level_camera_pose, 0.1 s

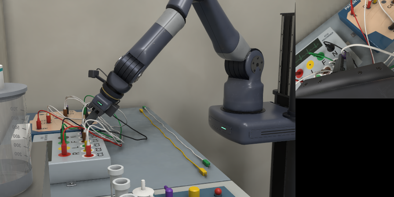R -193 297 1072, -61 78 12, 20 0 98, 11. Base. Camera 1237, 0 20 98, 100 2 0
R452574518439578512520500598011 B500500500

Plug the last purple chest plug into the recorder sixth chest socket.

R452578518440579512519500598000
